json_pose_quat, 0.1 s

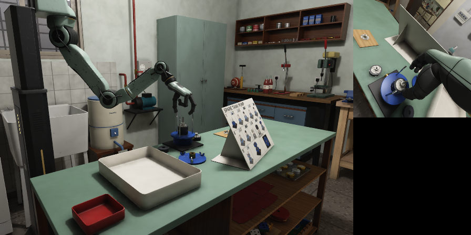R 528 -474 205, 0 0 -100, 42 -91 0, 69, tips 20 12 149, 31 101 150, 8 100 150, -13 48 79. Base. Camera -359 -1410 457, 65 73 -22, 75 -67 0
{"arm": {"position": [0.528, -0.474, 0.205], "rotation": [0.001, -0.977, -0.213, 0.002], "gripper": 0.069, "thumb": [0.020, 0.012, 0.149], "index": [0.031, 0.101, 0.150], "middle": [0.008, 0.100, 0.150], "ring": [-0.013, 0.048, 0.079]}, "base": [0.000, 0.000, 0.000]}

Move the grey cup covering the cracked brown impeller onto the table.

{"arm": {"position": [0.527, -0.474, 0.165], "rotation": [-0.001, -0.977, -0.213, 0.001]}, "base": [0.000, 0.000, -0.001]}
